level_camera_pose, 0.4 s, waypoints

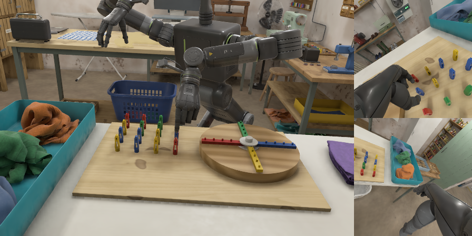R -245 237 1235, 0 100 0, -62 0 -78, 96, tips 15 -12 123, 21 106 124, 4 106 125, -13 107 122, -28 104 102. L 20 422 857, -15 99 0, 4 0 100, 22, tips 15 -21 124, 15 -73 126, 6 -43 74, -10 -40 66, -22 -39 59. Base. Camera 510, 2 42 91, 100 -4 0
R439559559500600500438500422096t500500500i500500500m500500500r500500500l500500500 L505605464485599500504500600022t500500500i500500500m500500500r500500500l500500500 B500500500

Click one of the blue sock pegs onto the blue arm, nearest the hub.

L505608464485599500503500600017t501495500i500506500
